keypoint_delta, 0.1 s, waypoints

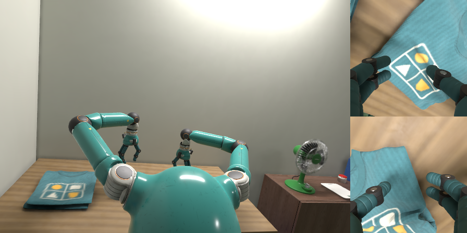R 109 558 1237, -1 100 2, 77 2 -64, 50, tips 0 -34 145, 12 33 146, -12 33 146. L -188 496 1178, 2 100 1, 76 -2 65, 50, tips 0 34 145, 12 -33 147, -12 -33 146. Base. Camera 669, 3 18 98, 99 -14 0

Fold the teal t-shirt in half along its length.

R509520527492501489512499503t500499500i500501500m500501500 L511485537500501486496499506t500500500i500499500m500500500 B500500500
